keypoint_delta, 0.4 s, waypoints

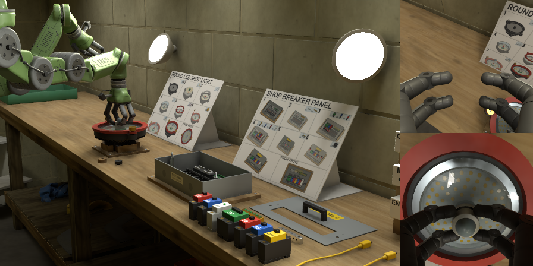R -310 446 2095, 0 100 1, -73 -1 68, 20, tips 19 -20 130, 18 17 131, -18 15 131, -18 -16 131. L -431 209 2273, 35 72 60, 87 0 -50, 36, tips 18 26 131, 18 -26 130, -18 -26 130, -18 26 131. Base. Camera 544, 0 22 98, 100 0 0

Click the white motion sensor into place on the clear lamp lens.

R501498500488500512512501489t500503500i500496498m500498499r500504498 L500500500t500500500i500500500m500501500r500499500 B500500500
